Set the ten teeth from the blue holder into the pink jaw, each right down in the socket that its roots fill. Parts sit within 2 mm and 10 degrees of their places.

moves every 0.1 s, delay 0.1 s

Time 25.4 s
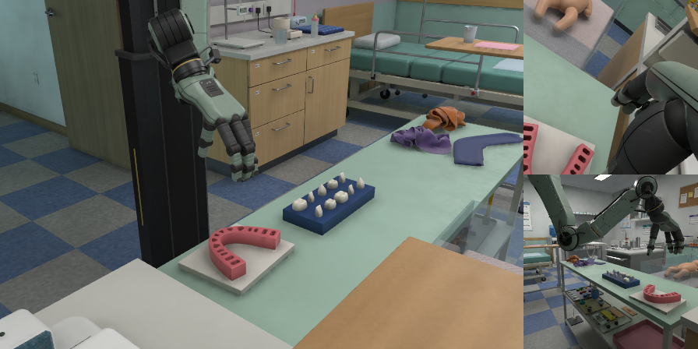C525 R486595466500600500571500429115t519487648i527625649m505626650r484626645e461582558

hold
Rm500498500
Ri497500500m500477498r500488501
Ri495500500m501448482r500451492
Ri493500499m502437455r502431465
Rm502456451r503443438
Rm502482466r504475447
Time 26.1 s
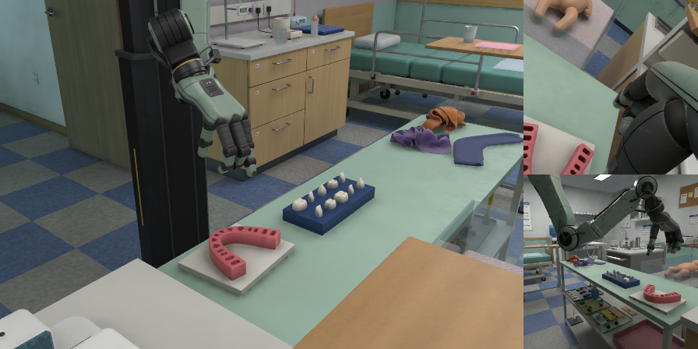C525 R486595466500600500571500429091t519487648i522623649m506570628r483573634e461582558

Rm501496487
Rm500499492r500500492
Ri500501500
R503502501498500501500t500503501i500497500
R509504503496500502500t500507501i500493500
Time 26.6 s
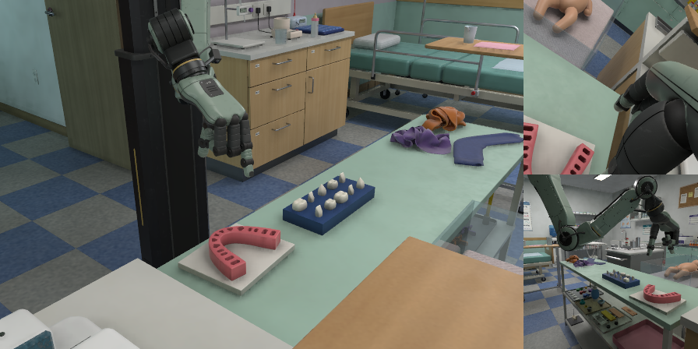C525 R486595466500600500571500429081t520487647i520621650m508553591r487548580e461582558

R516506507492499503500t500510501i500491500
R521508510488499505500t500510500i500491500
R527512514486499505500t500510500i500491500
R532515517484498505500t500510500i500490500
R535516522484498506500t500511500i500489500
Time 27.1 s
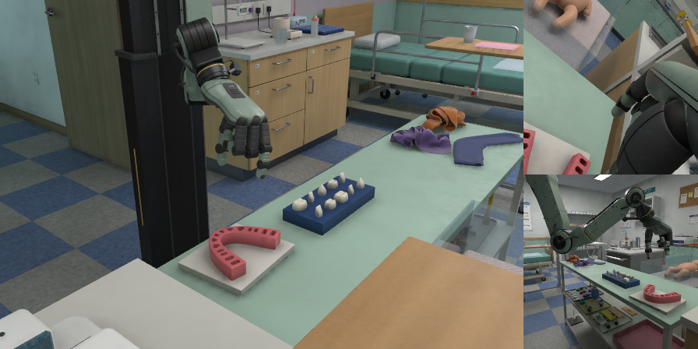C525 R493599469494599486572495430062t520499649i520609650m507552590r487548580e465586571

R536517528485498506500t500511500i500489500
R535517531487498506500t500511500i500489500
R531515532490499507500t500510500i500494500
R527514533492499508500t500510500i500495500
R523514533493499509500t500499500i500498500
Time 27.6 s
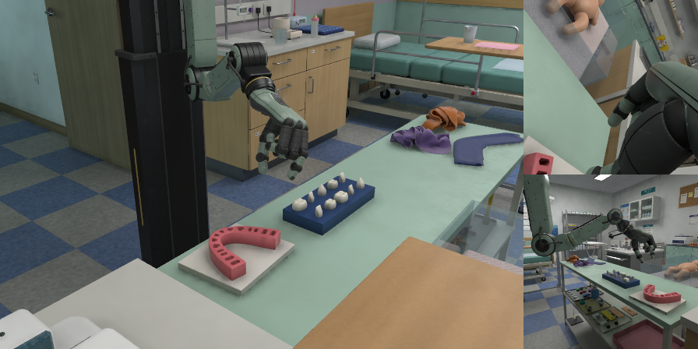C525 R513608484481589459575486436035t520518649i520591650m507552590r487548580e462589595

R520514532494500509500t500505499i500490499m500500498r500500498
R518515532494501510500t500501500i500498500m501500500r499500500
R516516532494501511500t500504500i500499500r500500501
R515517531494501511500t500506499i500494499m500501500r500500499
R512522528494501511500t500501500i499500500m499500500r501500500
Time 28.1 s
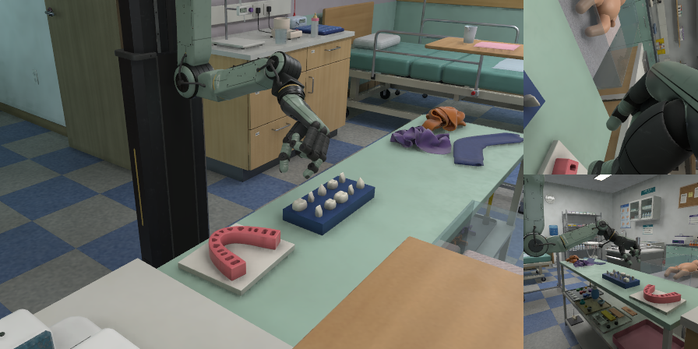C525 R524615501464578448577493436027t520523649i520586650m508552589r486548580e455589602

R509526525495500510500t500501500
R506524517497500506500t500499501m500500501r500500501
R503519508499500502500
R501512503500500501500i500501500
hold
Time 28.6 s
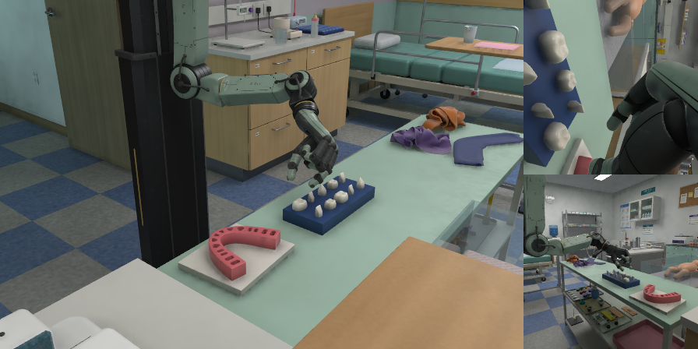C525 R528627512453567442577499436025t520525649i519586650m508552590r487548580e453589600

hold
hold
R499505500
R499511500500499500500
R499513500
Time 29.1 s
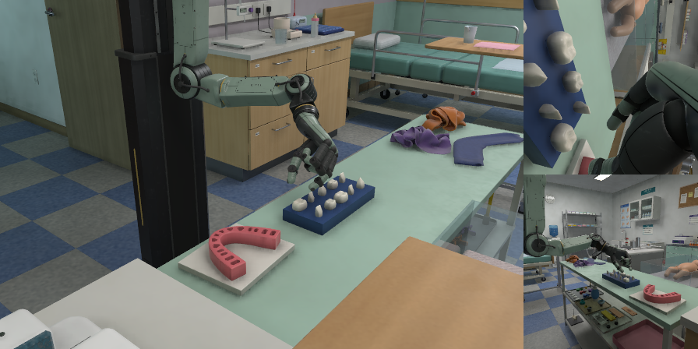C525 R528629512453567442577499436025t520525649i520587650m508553590r487548580e453589600

R499513500
R499515500
R500517500
R500516500
R500513500
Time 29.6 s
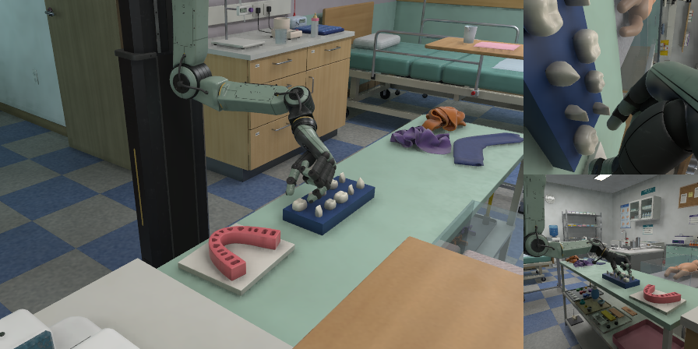C525 R528637512453566442577499437025t520525649i520587650m508553590r487548580e453589601

R500509500
R500506500
R500504500
hold
hold
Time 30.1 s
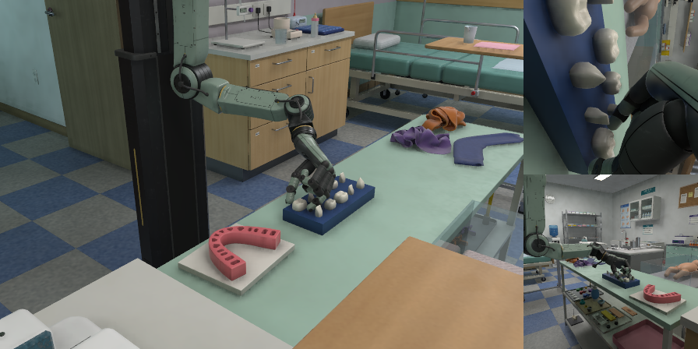C525 R528642512453566442577499437025t520525649i520587650m508553590r487548580e453589600

R500500500t500503500i500498500
R500501500t500506500i500495500
Rt500506500
Rt500506500i501495500
Rt500505500i501495500
Rt500500499i501495500
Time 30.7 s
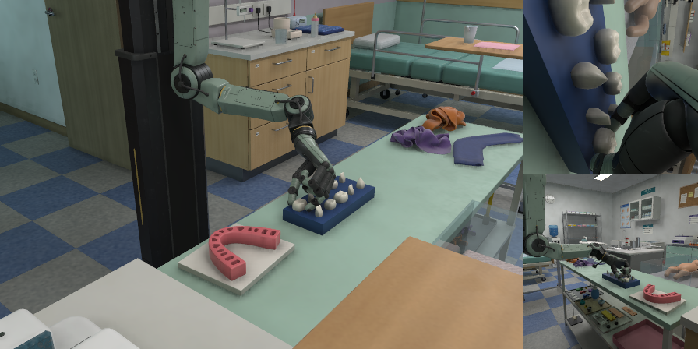C525 R528643512453567442577499437016t520532649i520581650m508553590r487548580e453589600

Ri500495500
Rt500502500i499500500
Rt500507499i500497499m500500499r500500499
R500499500t501511498i501494498m500500496r500500497
R500497500t501512497i501491497r500500496
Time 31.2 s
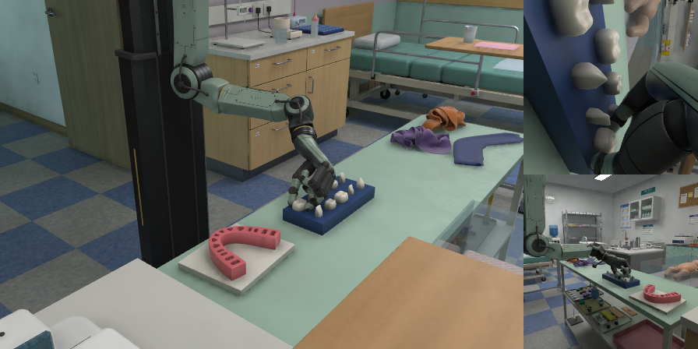C525 R528643512453567442577499437013t519533649i521578650m508553589r487549579e453589600

R500494500m500500496r500500496
R500490500i501491498m500500496r500500497
R500487500m500500496r500500497
R500483500m500500496r500500497
R500481500m500500496r500501497
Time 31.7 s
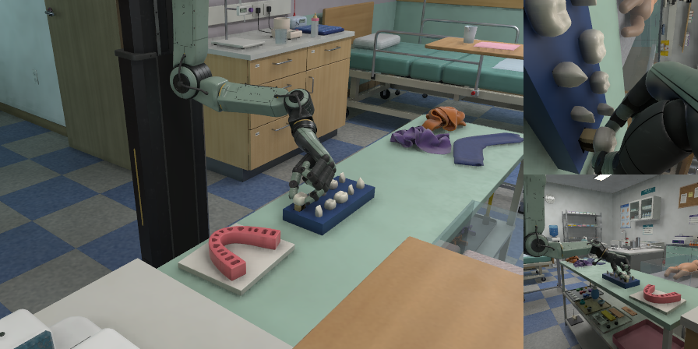C525 R528637512453567442577499437012t519534648i520578650m508553582r487549573e452589601

R500482500m500500496r500501497
R500485500
R500490500m500501497r500501497
R500495500500500500500
R500497500
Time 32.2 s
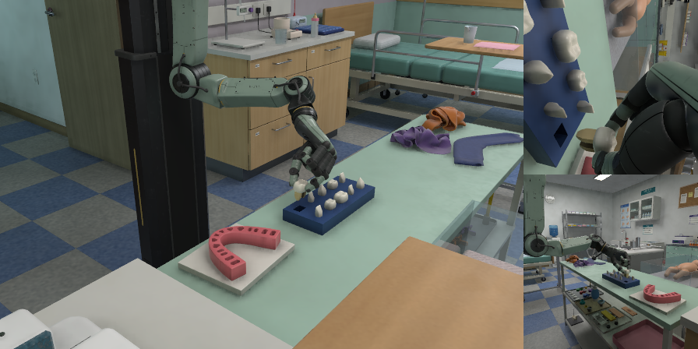C525 R528630512453567442577499437012t519534648i520578650m508554577r487550569e452589601

Rr499501499
hold
hold
R501493494501498499500
R502486486502496498500
R501486475503493497500
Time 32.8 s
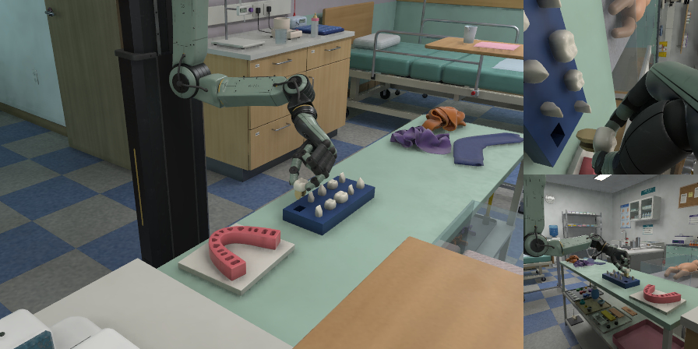C525 R528628511455567442578499438012t519534648i520578650m508554576r486551567e452589601

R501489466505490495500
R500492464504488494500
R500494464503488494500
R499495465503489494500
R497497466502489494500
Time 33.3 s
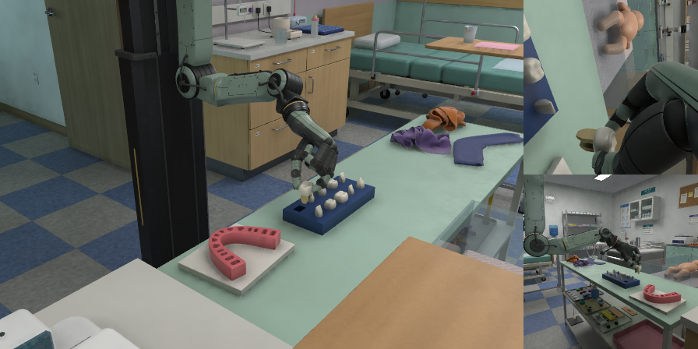C525 R529623494472575440588496453012t519534648i520578650m508554576r486551567e457589600

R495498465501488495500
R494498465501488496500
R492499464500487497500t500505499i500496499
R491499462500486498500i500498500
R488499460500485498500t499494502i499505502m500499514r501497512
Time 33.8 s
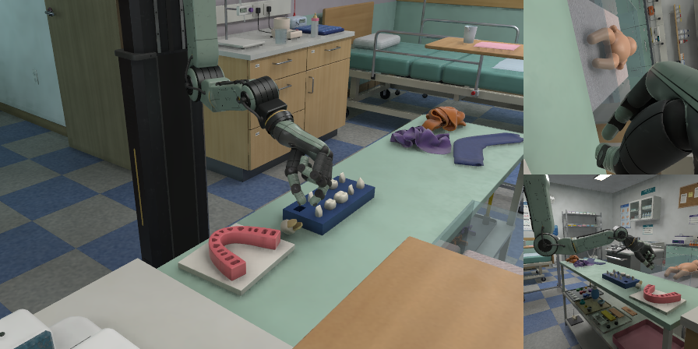C525 R527622474492578438596489475000t520544646i522569648m508554576r486551567e464589590

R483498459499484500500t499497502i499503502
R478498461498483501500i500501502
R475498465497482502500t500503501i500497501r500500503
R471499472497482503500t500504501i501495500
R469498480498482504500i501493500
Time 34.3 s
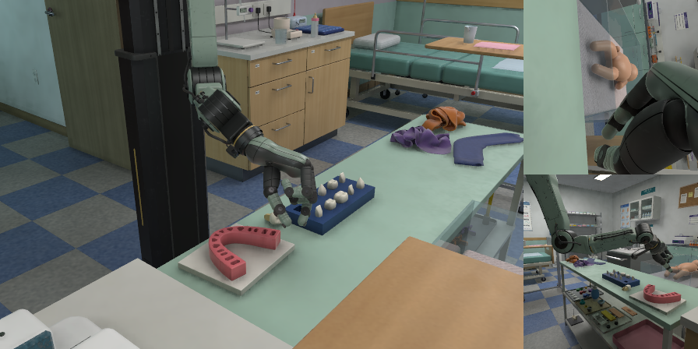C525 R517621453512577437599489507001t519542648i521571651m508553590r487548579e466585567

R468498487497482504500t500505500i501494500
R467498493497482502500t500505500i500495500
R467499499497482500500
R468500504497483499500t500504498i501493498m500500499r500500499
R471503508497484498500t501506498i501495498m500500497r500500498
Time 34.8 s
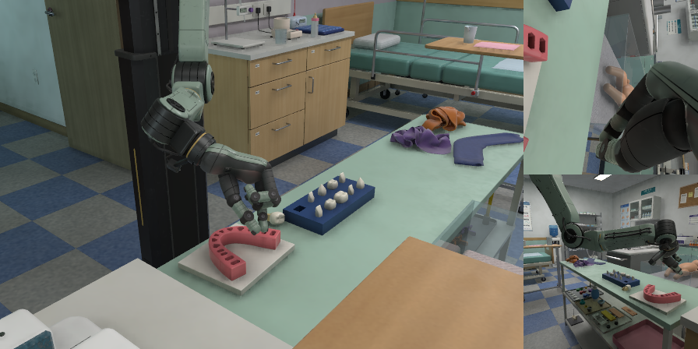C525 R500620447532573439591495541000t519547649i522563651m508553590r487548580e459579551

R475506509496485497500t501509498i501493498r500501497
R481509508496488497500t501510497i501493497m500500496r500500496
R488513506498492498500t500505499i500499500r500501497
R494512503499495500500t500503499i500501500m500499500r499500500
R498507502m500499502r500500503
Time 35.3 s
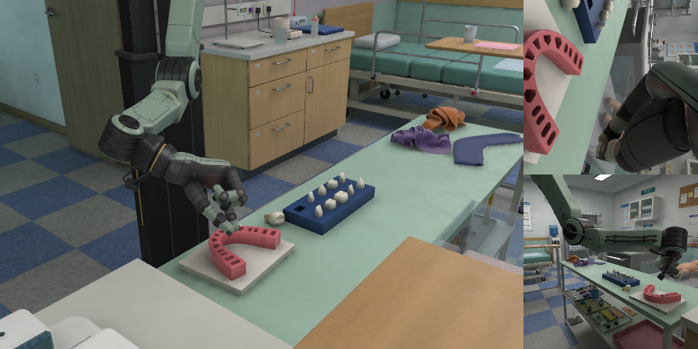C525 R488623451551566444578494563000t519547649i523561650m508553585r487549575e452575545

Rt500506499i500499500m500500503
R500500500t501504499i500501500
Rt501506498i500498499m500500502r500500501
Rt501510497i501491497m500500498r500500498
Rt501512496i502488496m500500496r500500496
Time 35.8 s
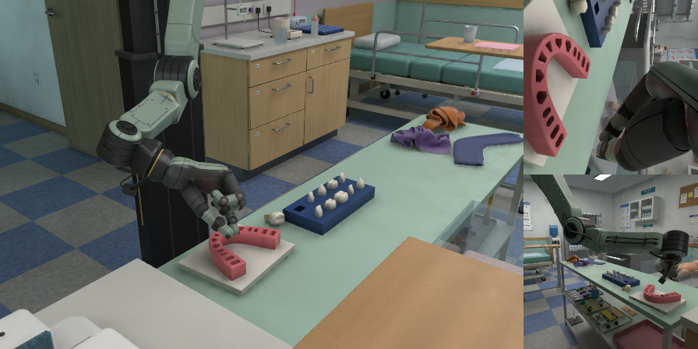C525 R488625451551566445576494564000t519548649i522564651m508553588r487549578e452574544

R503500503501500501500t501508497i501492497m500500497r500500497
R508501508503500503500t501495499i499505500m500500501r500500501
R515501515505500506500t501481501i498517501m500500504r500500504
R521502521508499509500t501479501i498519501m500500504r500500504
R524502529510499510500i498516499
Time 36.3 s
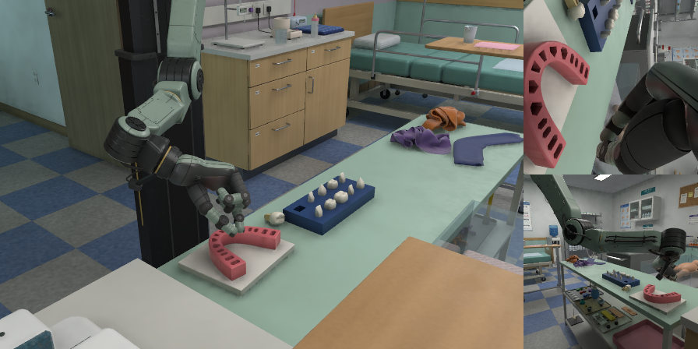C525 R491626455548571448577495564000t520543648i521569651m508552587r487549577e455576547

R526502537510499511500
R524502542510499511500
R520502544510499509500
R516503546509498508500
R514503547508498508500
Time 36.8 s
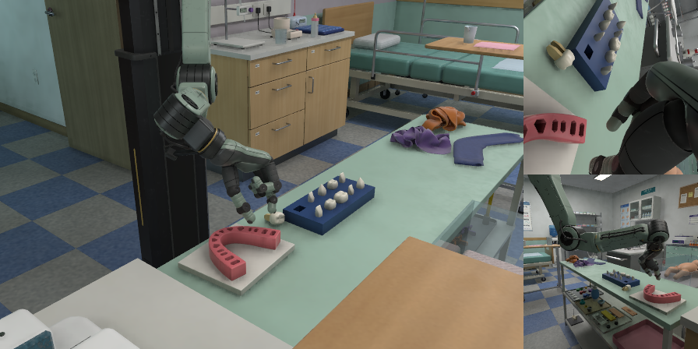C525 R503627473533586462576499564022t520528649i520585650m508552589r487549579e462582559

R511505547508499507500
R509507547508499507500
R507510542507499506500
R505514536506499505500
R503516525505499503500
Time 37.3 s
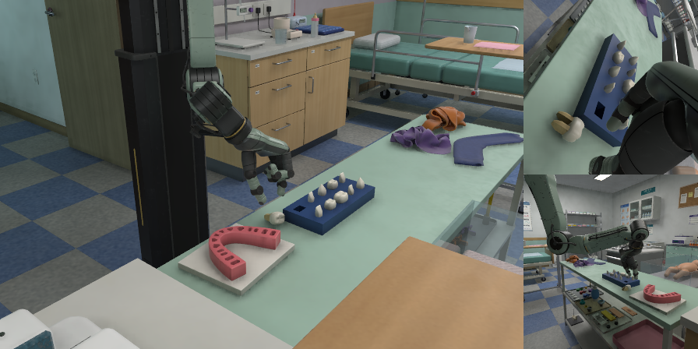C525 R509631502519595477575501566022t520527649i520585650m508552589r487549579e465587575

R501515513
R500511505501500501500
R500505502
hold
hold
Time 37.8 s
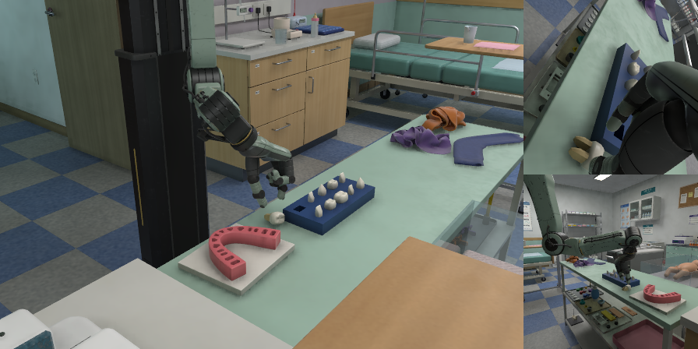C525 R510638510515597481575501566022t520527649i520585650m508552589r487549579e465588580

R500501500
R500507499
R500513499500502500500
R499516499
R499518500
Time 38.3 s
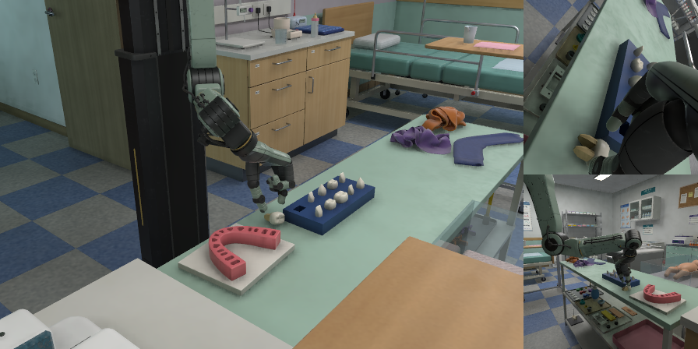C525 R510642510515597481576501565022t520527649i520585650m508552589r487549579e465588581

R500516500
R500513500
R500509500
R500506501
R500503501
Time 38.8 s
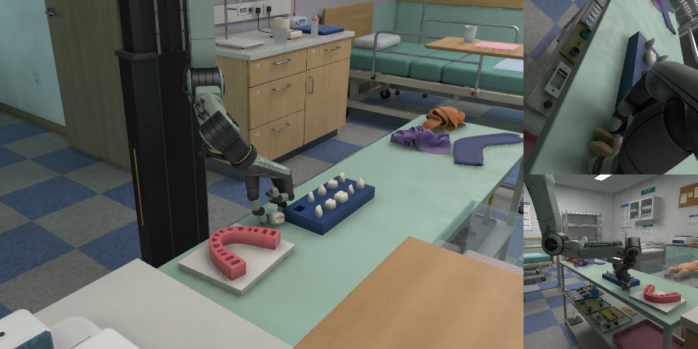C525 R510649510515597481576501565022t520527649i520585650m508552589r487549579e465588581

R500501500
hold
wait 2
Rt499506499i500498500
Rt499507499i500496500
Rt500506500
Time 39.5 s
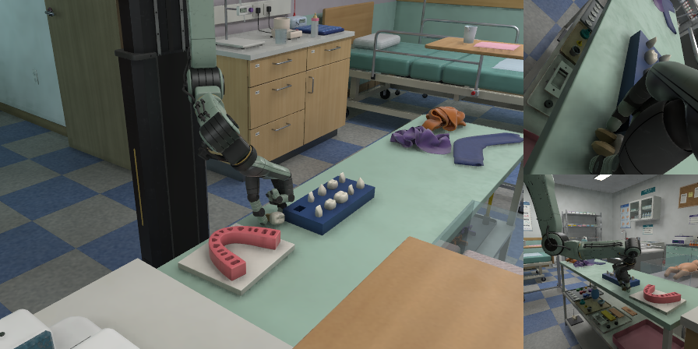C525 R510650510515597481576501565019t519530649i520584650m508552589r487549579e465588581

Rt500504500i500496500
Rt500503500i500496500
Rt500504500i500496500
Rt500499500i500501500
Rt500503499i500497499m500500499r500500499
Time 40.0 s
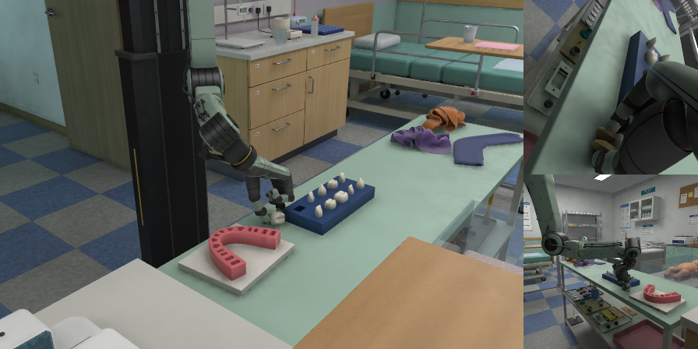C525 R510650510515597481576501565011t519535649i520579650m508552589r487549579e465588581

Rt501507498i501493498m500499496r500500496
hold
Rm500500496r500500496
Rm500500496r500500497
Rm500500496r500500497
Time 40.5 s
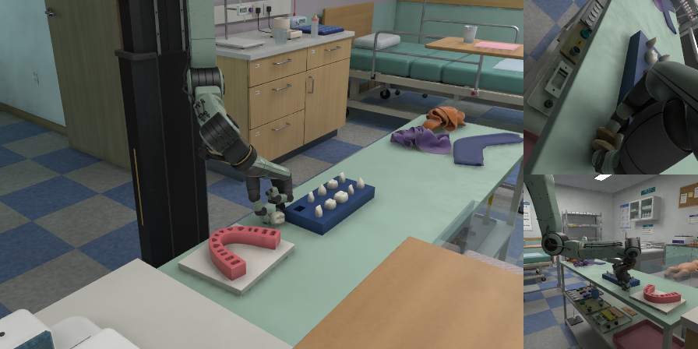C525 R510650510515597481576501565010t520536648i520578649m508552584r487549574e465588581

Rm500500496r500501497
hold
Rm500500496r500501497
R499498500
R497497498500501500500m500501498r500501498
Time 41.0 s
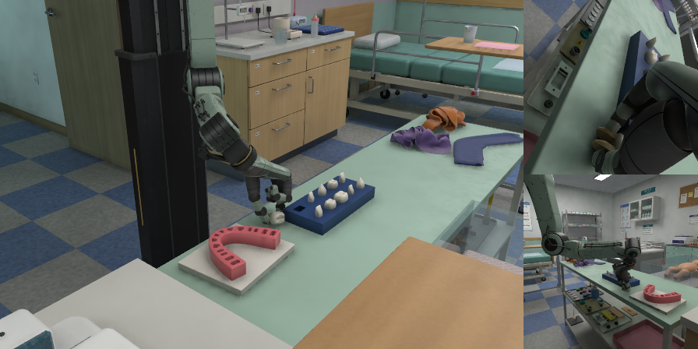C525 R509649510515597481576501565010t520536648i520578649m509552578r487550570e465588581

R494497496500502500500t500505499i500495499m500502499
R492498496500505500500
R492499496500509500500
R493499496500512500500
R494499496500515500500
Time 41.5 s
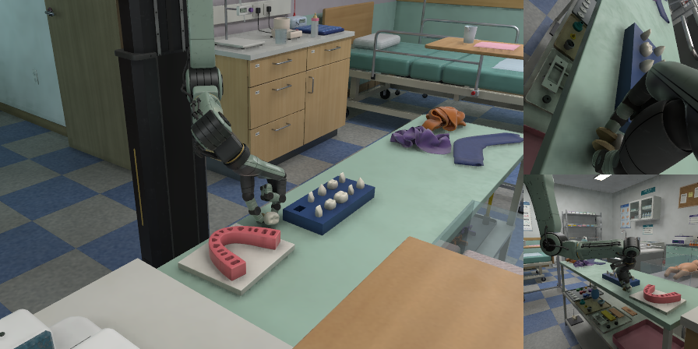C525 R506648508513597480582500557011t519536648i520578649m509554577r487551569e464588582

R495500497500518500500
R497500498500518500500
R499500499499518500500
R500500499499518500500
R502500500500518500500
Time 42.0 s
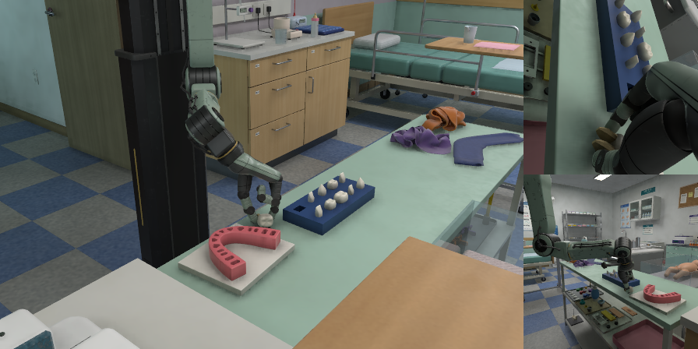C525 R504648506506597477597501526011t519536648i520578649m509554577r487551569e462589591

R503499501499519500500
R504500501499518500500
R504500501499517499500
R503501500499516500500
R503502500500515500500
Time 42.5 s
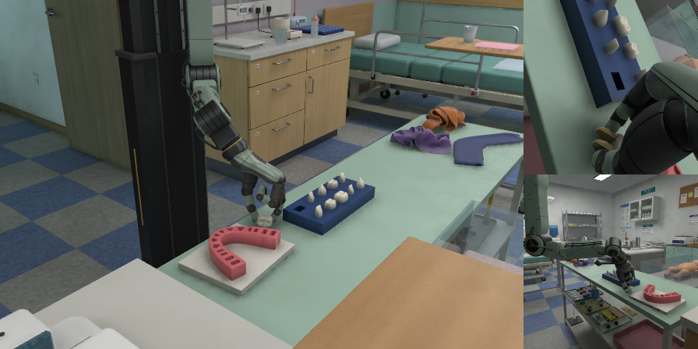C525 R505648506498597476600500494011t519536648i520578649m509554577r487551569e461589601

R503502500500512500500
R502502500499508500500
R501502500499504500500
hold
hold
